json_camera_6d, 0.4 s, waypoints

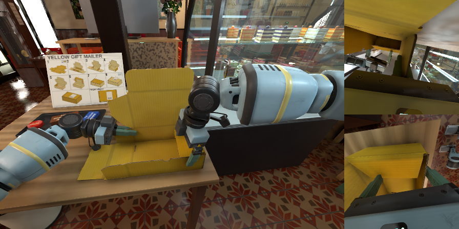R 41 107 447, -17 74 65, 24 67 -70, 110. L -151 68 521, 96 13 23, -12 -58 81, 2. Base. Camera 408, 0 -83 -56
{"right": {"position": [0.041, 0.107, 0.447], "rotation": [0.955, -0.034, 0.294, 0.240, 0.669, -0.703], "gripper": 0.110}, "left": {"position": [-0.151, 0.068, 0.521], "rotation": [-0.237, 0.804, 0.545, -0.116, -0.580, 0.806], "gripper": 0.002}, "base": [0.000, 0.000, 0.000]}

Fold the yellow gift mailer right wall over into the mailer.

{"right": {"position": [0.068, 0.143, 0.440], "rotation": [0.871, -0.262, 0.414, 0.490, 0.492, -0.719], "gripper": 0.110}, "left": {"position": [-0.150, 0.072, 0.523], "rotation": [-0.259, 0.794, 0.549, -0.109, -0.589, 0.801], "gripper": 0.000}, "base": [0.000, 0.000, 0.000]}
